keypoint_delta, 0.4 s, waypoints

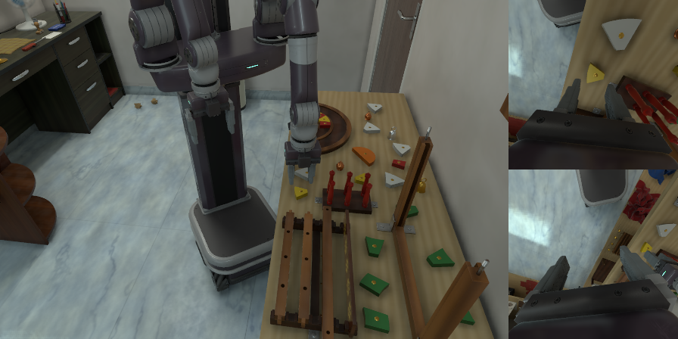R -135 512 765, 0 100 0, 91 0 41, 94. L 109 670 743, 0 100 0, 100 0 3, 46. Base. Camera 745, -3 65 76, 100 4 0

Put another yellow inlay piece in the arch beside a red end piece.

R500500500 L502556499513499499487499500 B500500500
